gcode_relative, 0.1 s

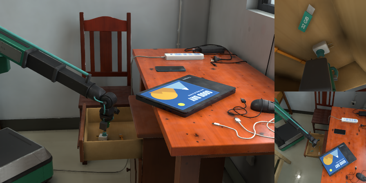R 256 -685 18, -7 11 -99, -39 91 13, 0. Camera -793 -1721 819, 73 58 -36, 63 -78 2

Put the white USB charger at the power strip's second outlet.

G91 G1 X0.0 Y0.0 Z5.9
